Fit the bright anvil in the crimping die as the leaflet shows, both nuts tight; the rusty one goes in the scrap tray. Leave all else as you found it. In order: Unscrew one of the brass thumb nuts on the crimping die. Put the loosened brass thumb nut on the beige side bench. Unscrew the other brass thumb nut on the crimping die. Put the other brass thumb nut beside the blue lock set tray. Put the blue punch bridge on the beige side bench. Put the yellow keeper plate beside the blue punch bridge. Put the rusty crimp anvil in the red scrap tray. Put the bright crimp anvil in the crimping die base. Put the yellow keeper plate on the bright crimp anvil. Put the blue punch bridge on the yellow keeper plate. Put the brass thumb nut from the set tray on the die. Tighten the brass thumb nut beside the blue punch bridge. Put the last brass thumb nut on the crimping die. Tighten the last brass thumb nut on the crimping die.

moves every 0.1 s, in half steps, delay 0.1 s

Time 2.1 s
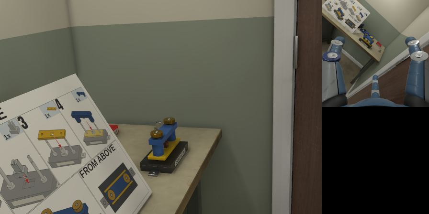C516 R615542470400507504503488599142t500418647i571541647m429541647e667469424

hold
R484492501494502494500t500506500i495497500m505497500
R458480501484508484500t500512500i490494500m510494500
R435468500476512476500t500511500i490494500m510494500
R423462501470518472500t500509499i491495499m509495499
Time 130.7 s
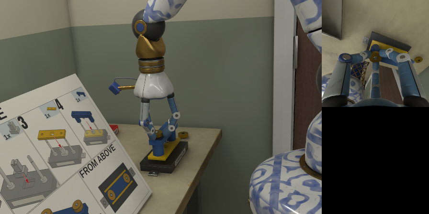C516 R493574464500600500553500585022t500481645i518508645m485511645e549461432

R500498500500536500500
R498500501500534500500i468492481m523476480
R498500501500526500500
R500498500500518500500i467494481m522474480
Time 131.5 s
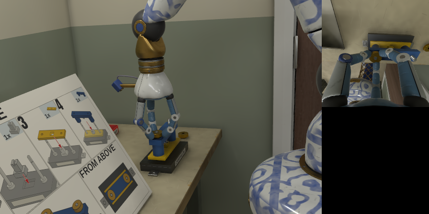C516 R493574464500600500573500569023t500481645i518508645m485511645e549461431

hold
Rt501522488i467495481
Rt501516492i475496488m516480487
R500500500500500500500t500505498i492499497m505494497
Rt500499500i501500500m499500500
R500500500500500500500t500499500i501501500m499500500
R500494500500500500500t500498500i501501500m498500500
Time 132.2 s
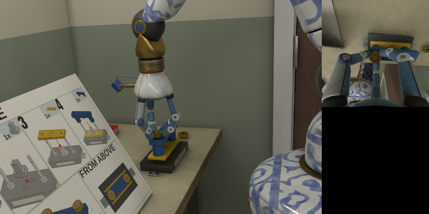C516 R493574464500600500572500570025t500479646i520508646m484513646e549461431

R501466502t500498500i501502500m498500500
R504440511t500494500i504504500m494502500
R518444543i504505500m494502500
R527466573500492500500t500496501m494501501
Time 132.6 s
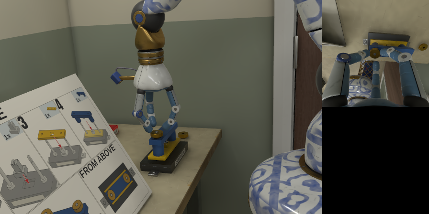C516 R494567465500600501572500570031t500476646i522510646m481513646e552459429

R530492583500464500500t500498501i502503501
R528512575500436500500
R525520566500416500500
R523522560502406499500
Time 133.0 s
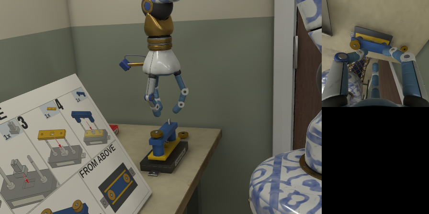C516 R500564480500600500553500585041t500472647i525514647m475514647e553460435

R522524558502404499500
R522526556502404499500
R521528554501404502500
R521530554501402502500e514522552
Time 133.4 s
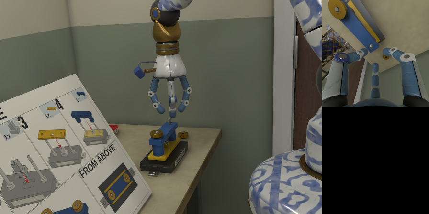C516 R505570493500600500486500599041t500471647i525514647m475514647e553464444

R519532553502404499500e515524554
R520536550502404499500
R519538546501404502500
R518540545501406502500
